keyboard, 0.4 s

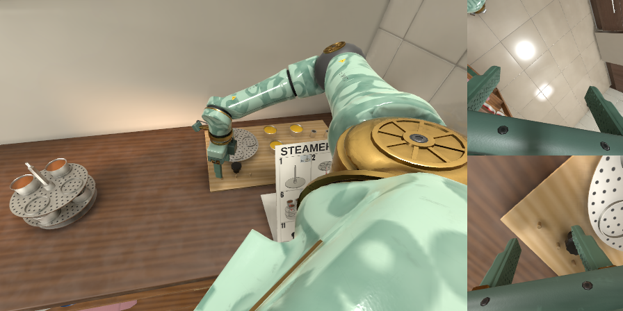R -35 539 476, 1 100 0, 30 -1 96, 66. L -373 282 -64, -13 86 -50, -56 -48 -68, 110. Base. Head -53 46. Camera 609, 0 72 70, 100 0 0

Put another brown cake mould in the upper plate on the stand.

B -37 -34 -3.0
